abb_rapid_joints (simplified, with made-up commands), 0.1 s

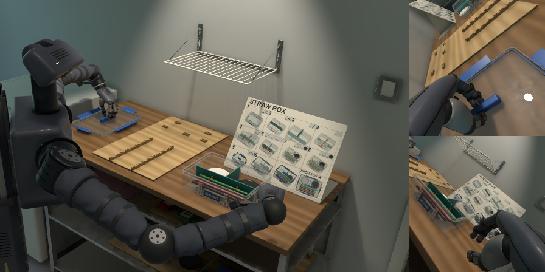R joints 62 52 -47 63 125 -67 -68, 647 -303 915, 23 44 -87, 40 77 50, 20, tips 15 29 125, 24 65 125, 6 64 125, -10 40 66, -22 39 59. L joints 102 88 -118 41 139 -88 -105, 338 707 829, 0 1 -100, -61 79 0, 14, tips 15 -32 124, 24 -60 126, 6 -62 125, -10 -40 66, -21 -39 60. Torso joints 579. Base. Camera 29 -1328 1705, 34 84 -43, 94 -34 6
T_ROB_R: MoveAbsJ [61.9,51.7,-47.1,63.1,125.4,-67.0,-68.1], v10, fine, tool0;
T_ROB_R: g_MoveTo 20.3;
T_ROB_R: Set_thumb [14.8,29.2,124.6];
T_ROB_R: Set_index [23.6,64.6,125.4];
T_ROB_R: Set_middle [6.4,64.4,125.2];
T_ROB_R: Set_ring [-9.9,40.1,65.6];
T_ROB_R: Set_little [-21.6,39.3,59.2];
T_ROB_L: MoveAbsJ [101.9,88.2,-118.4,40.6,138.9,-88.2,-105.3], v10, fine, tool0;
T_ROB_L: g_MoveTo 14.5;
T_ROB_L: Set_thumb [15.3,-31.5,124.2];
T_ROB_L: Set_index [23.7,-60.3,125.8];
T_ROB_L: Set_middle [6.2,-61.7,125.3];
T_ROB_L: Set_ring [-9.7,-40.0,66.2];
T_ROB_L: Set_little [-21.2,-39.1,59.6];
Set_torso [579.1];
Set_base [0.0,0.0,0.0];

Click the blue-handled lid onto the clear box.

T_ROB_R: MoveAbsJ [61.9,51.7,-47.1,63.2,125.4,-66.9,-68.0], v10, fine, tool0;
T_ROB_R: g_MoveTo 20.2;
T_ROB_R: Set_thumb [14.8,29.0,124.7];
T_ROB_R: Set_index [23.6,64.4,125.3];
T_ROB_R: Set_middle [6.4,64.5,125.3];
T_ROB_R: Set_ring [-10.0,40.3,66.0];
T_ROB_R: Set_little [-21.4,39.3,59.7];
T_ROB_L: MoveAbsJ [101.7,88.1,-118.5,40.4,139.2,-88.1,-105.6], v10, fine, tool0;
T_ROB_L: g_MoveTo 8.8;
T_ROB_L: Set_thumb [15.2,-33.2,124.2];
T_ROB_L: Set_index [23.7,-58.3,125.8];
T_ROB_L: Set_middle [6.2,-55.9,125.4];
T_ROB_L: Set_ring [-9.7,-40.1,66.5];
T_ROB_L: Set_little [-21.0,-39.1,59.9];
